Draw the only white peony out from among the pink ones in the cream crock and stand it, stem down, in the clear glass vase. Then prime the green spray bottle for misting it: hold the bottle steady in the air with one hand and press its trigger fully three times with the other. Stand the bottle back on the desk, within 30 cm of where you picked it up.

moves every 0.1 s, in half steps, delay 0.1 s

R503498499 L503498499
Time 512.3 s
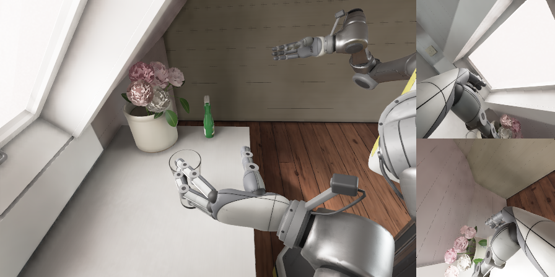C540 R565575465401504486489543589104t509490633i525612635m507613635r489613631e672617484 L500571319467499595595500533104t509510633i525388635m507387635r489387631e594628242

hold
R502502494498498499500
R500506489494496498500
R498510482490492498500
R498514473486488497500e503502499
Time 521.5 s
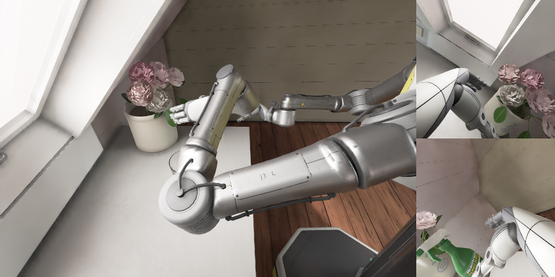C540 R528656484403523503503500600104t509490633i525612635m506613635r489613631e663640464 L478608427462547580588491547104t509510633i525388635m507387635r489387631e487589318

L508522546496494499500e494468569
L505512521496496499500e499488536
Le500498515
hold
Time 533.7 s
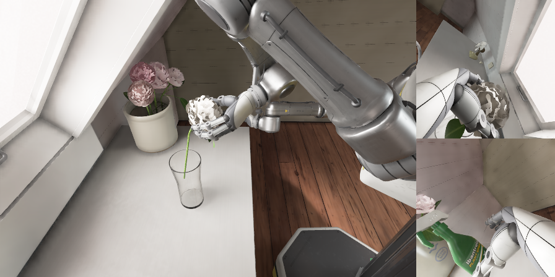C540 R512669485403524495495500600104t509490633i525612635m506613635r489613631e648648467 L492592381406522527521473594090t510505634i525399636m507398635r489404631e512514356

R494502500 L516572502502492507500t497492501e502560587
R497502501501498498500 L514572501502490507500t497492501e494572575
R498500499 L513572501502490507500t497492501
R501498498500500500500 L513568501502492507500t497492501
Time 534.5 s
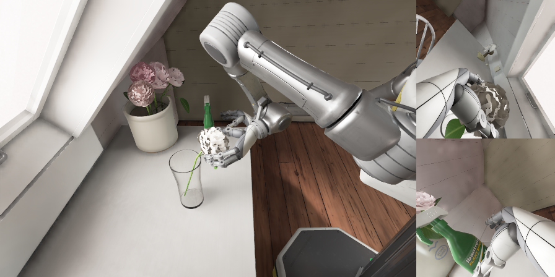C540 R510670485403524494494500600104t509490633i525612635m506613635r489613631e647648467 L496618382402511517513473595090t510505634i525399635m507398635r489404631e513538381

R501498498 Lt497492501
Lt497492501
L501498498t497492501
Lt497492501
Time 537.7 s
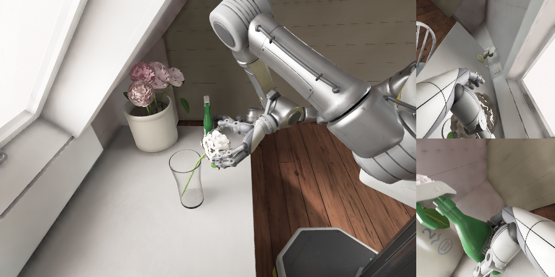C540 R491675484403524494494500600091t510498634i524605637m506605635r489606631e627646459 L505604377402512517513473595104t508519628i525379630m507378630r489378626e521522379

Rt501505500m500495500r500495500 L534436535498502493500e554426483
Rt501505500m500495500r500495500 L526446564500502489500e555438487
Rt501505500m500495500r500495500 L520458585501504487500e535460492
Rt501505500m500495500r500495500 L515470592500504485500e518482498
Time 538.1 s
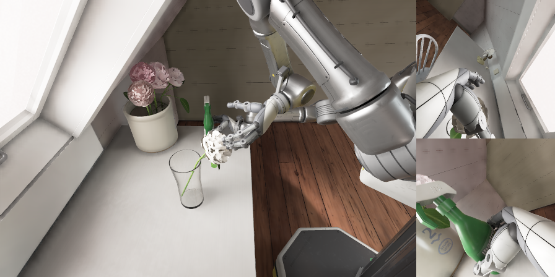C540 R491675484403524494494500600086t511503634i525611635m506600635r489600631e627646459 L510594387403519518512472595104t508519628i525379630m507378630r489378626e531509375

Rt500501500m500495500r500495500 L513486593500506485500
Rt500506500i500499500m500499500r500502500 L513498593500506485500
Rt501516500i500493502m500497500r500503500 L513512593500506485500
Rt501527499i500488503m500494500 L514522591500506485500
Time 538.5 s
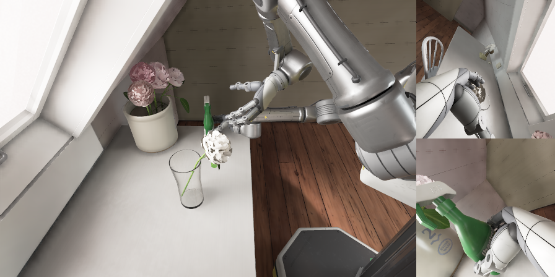C540 R491675484403524494494500600080t511506634i524606637m506599635r489599631e627646459 L513592409407531521512471595104t508519628i525379630m507378630r489378626e533511379

Rt501526498i500490502m500491499r500498500 L512532591499506487500
R503494499500502500500t501524498i500491502m500487499r500494500 L512536589501506487500
R505476493t501524497 L512536589501508486500
R512456481500502500500t501524497r500494500 L513536587501508486500
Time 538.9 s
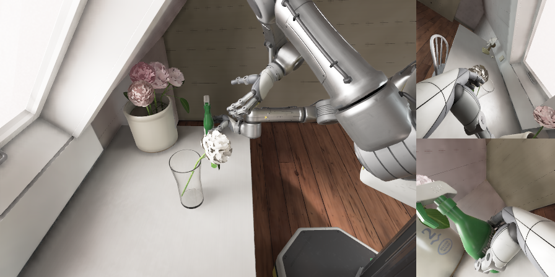C540 R491674484403525495495500600077t512508634i524603638m507599635r489599631e627647459 L516599427411540523511471595104t508519628i525379630m507378630r489378626e535519388

R525448458502506501500t501526497i500493501r500496500 L514536585500506485500
R538458436502514501500t501526497i500494501m500489499r500498501 L514536585500506485500
R545466423499518502500t501527497 L512536580501506486500
R546470421499520502500t501527497m500490499 L510534573503506488500
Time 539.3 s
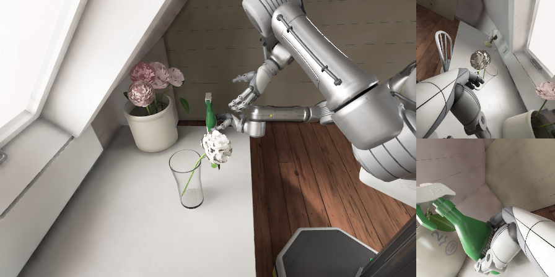C540 R499665473403525504504500600077t511507634i524602638m506598635r489598632e633652456 L519607448418551526511470595104t508519628i525379630m507378630r489378626e538530397

R537478433499516502500t501527497r500496500 L508526557501506492500
R527484453501512503500t501527497 L505518536500504494500
R513490473t501527497 L502508516
R504494489t501527497i500495501r500498500
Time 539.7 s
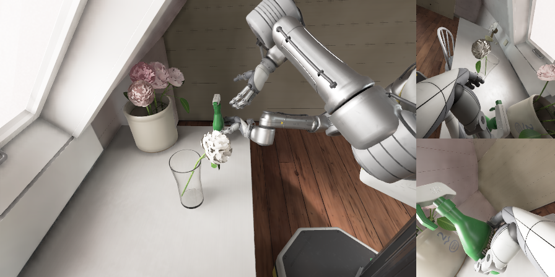C540 R505663464404524512513500599077t511507634i524602638m506598635r489598632e635657449 L520611457421555527511469594104t508519628i525379630m507378630r489378626e540536401

Rt501527497
R501494498500500500500t500527497
Rt500526498r501496500
Rt500526498
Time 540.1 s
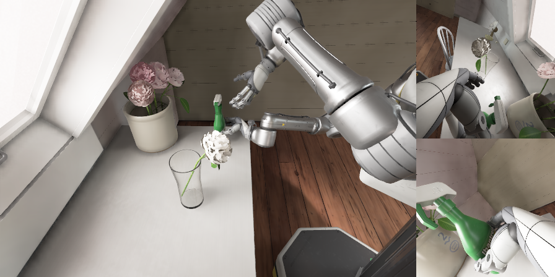C540 R505663464404524513513500599077t512508634i524602638m506598635r488599631e635657449 L520612457421555528512469594104t508519628i525379630m507378630r489378626e540536401

Rt500526497
Rt500526497 L500500496
Rt500526497
Rt500526497
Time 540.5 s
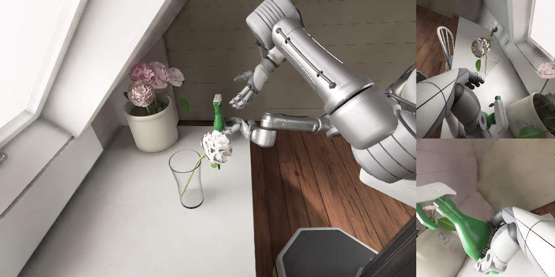C540 R505663464404524513513500599077t512507634i524602638m506598635r489598631e635657449 L520612457421555528512469594104t508519628i525379630m507378630r489378626e540536401

Rt500526497
Rt500526497
Rt499526497
Rt499526497 Li499501500m499502500
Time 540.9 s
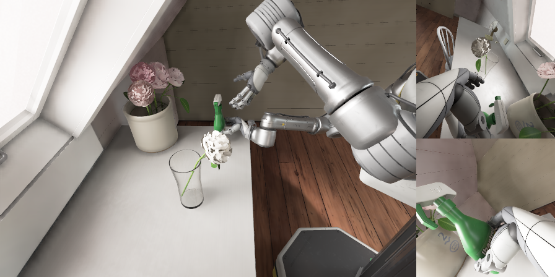C540 R505663464404524513513500599077t512508634i524602638m506598635r489598631e635657449 L520612457421555528512469594104t508519628i525379630m507378630r489378626e540536401

Rt499526497 Lt500498501i497503501m499518501r499509503
Rt499526497 Lt500495503i494505503m498549491r498537500
Rt499526497 Lt501491505i493507504m500563467r499569477
Rt499526497 Lt501492504i495507503m501550456r501563450
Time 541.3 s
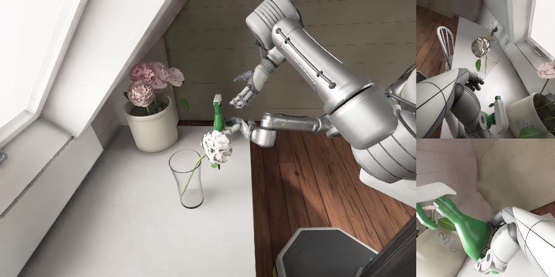C540 R505663464404524513513500599077t512508634i524602638m506598635r489598631e635657449 L520612457421555528512469594101t508516630i520382632m505416626r487406628e540536401

Rt499526497 Lt500495502m502523467r503535449
Rt499526497
Rt499526497 Lm500502493
Rt499526497 Lm500501494r500500497
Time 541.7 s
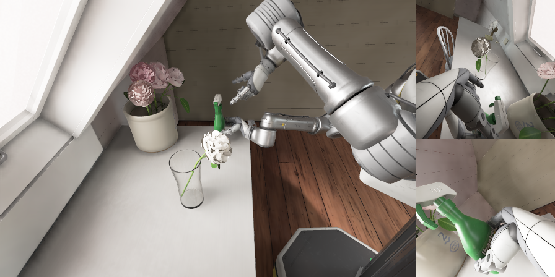C540 R505663464404524513513500599077t512508634i524602638m506598635r489598631e635657449 L520612457421555528512469594073t509510633i517388634m506452584r490457573e540536401

Rt499526497
Rt499526497
Rt499526497
Rt499526497
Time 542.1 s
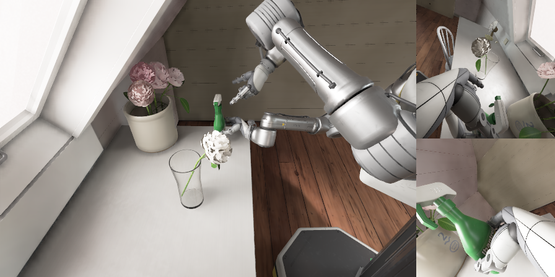C540 R505663464404524513513500599077t512508634i524602638m506598635r489598631e635657449 L520612457421555528512469594073t509510633i517388634m506453580r489457571e540536401

Rt498526497
Rt498526497
Rt498526497
Rt498526497
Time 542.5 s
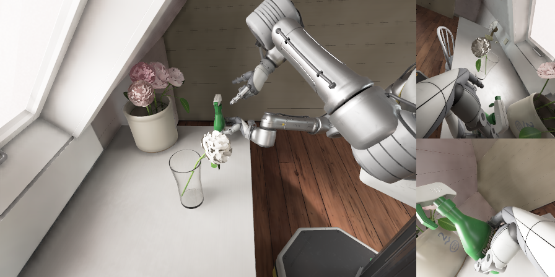C540 R505663464404524513513500599077t512507634i524602638m506598635r489598631e635657449 L520612457421555528512469594073t509510633i517388634m506453580r489457571e540536401

Rt498526497
Rt498526497
Rt498526497
Rt498526497
